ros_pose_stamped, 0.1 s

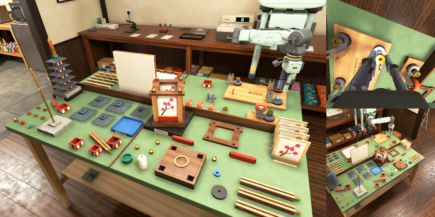R 715 35 119, 0 0 -100, 95 30 0, 23. Base. Camera 1796 -100 642, -74 -38 -56, -43 90 -5
pose: {position: {x: 0.7152, y: 0.0349, z: 0.1188}, orientation: {x: 0.592, y: 0.806, z: 0.000, w: 0.001}}
gripper: {position: 0.0231}
base: {forward: 0.0000, left: 0.0000, turn_left: 0.000}

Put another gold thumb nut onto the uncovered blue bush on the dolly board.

pose: {position: {x: 0.7143, y: 0.0308, z: 0.1118}, orientation: {x: 0.592, y: 0.806, z: 0.000, w: 0.001}}
gripper: {position: 0.0136}
base: {forward: 0.0000, left: 0.0001, turn_left: 0.000}
